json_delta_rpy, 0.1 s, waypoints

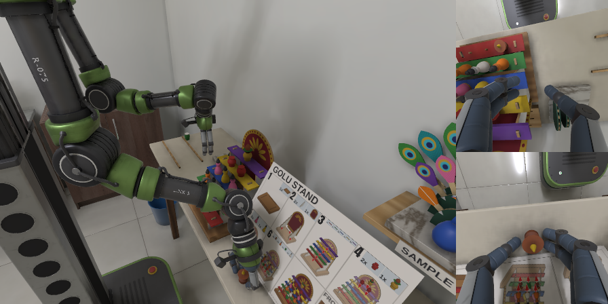R 369 -408 21, 0 8 -100, 0 100 8, 35, tips 0 -27 145, 12 26 146, -12 26 147. L 452 15 199, -2 -8 -100, 26 96 -8, 40, tips 0 29 146, 12 -27 146, -12 -28 146. Base. Camera 142 -745 666, 41 76 -51, 88 -47 -1

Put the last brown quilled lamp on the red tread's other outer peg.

{"right": {"position": {"x": 0.1, "y": 0.2, "z": 0.7}, "rotation": {"roll": 0.1, "pitch": 0.5, "yaw": 0.0}, "grip": 0.16, "thumb": {"thumb_x": 0.0, "thumb_y": 8.0, "thumb_z": 0.0}, "index": {"index_x": 0.0, "index_y": -7.8, "index_z": 0.0}, "middle": {"middle_x": 0.0, "middle_y": -7.9, "middle_z": 0.0}}, "left": {"position": {"x": -0.4, "y": -0.5, "z": 0.0}, "rotation": {"roll": 0.0, "pitch": -0.1, "yaw": 0.0}, "thumb": {"thumb_x": 0.0, "thumb_y": 0.3, "thumb_z": 0.1}, "index": {"index_x": 0.0, "index_y": -0.4, "index_z": 0.0}, "middle": {"middle_x": 0.0, "middle_y": -0.1, "middle_z": -0.1}}, "base": {"forward": -0.1, "left": -0.1, "turn_left": 0.0}}
